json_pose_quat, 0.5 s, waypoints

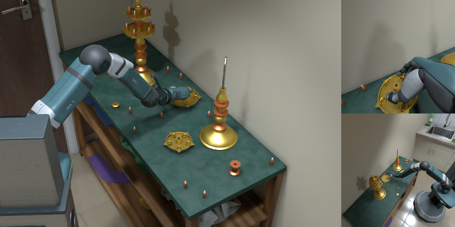R 571 -509 61, 84 -9 -53, -11 -99 0, 36, tips 15 12 124, 15 82 126, 6 43 74. Base. Camera -988 -404 1253, 76 -3 -65, -4 -100 0
{"arm": {"position": [0.571, -0.509, 0.061], "rotation": [0.026, 0.874, -0.047, 0.483], "gripper": 0.036, "thumb": [0.015, 0.012, 0.124], "index": [0.015, 0.082, 0.126], "middle": [0.006, 0.043, 0.074]}, "base": [0.000, 0.000, 0.000]}

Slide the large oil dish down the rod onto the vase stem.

{"arm": {"position": [0.578, -0.522, 0.035], "rotation": [0.028, 0.872, -0.051, 0.486], "thumb": [0.015, 0.011, 0.124], "middle": [0.006, 0.044, 0.073]}}
